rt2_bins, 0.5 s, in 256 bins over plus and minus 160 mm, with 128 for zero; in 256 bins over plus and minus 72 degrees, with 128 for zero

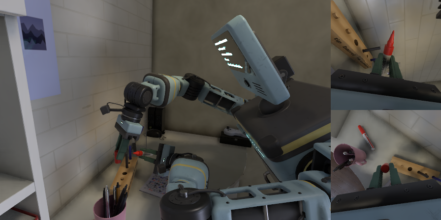R 633 51 178, 28 20 -94, 57 -82 -1, 19. L 576 -68 122, 91 -41 -4, -14 -40 91, 17. Base. Camera 438 605 496, 8 -96 -27, -100 -9 3

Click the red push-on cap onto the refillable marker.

0 128 128 128 128 128 128 254 164 141 125 196 110 127 238 128 128 128
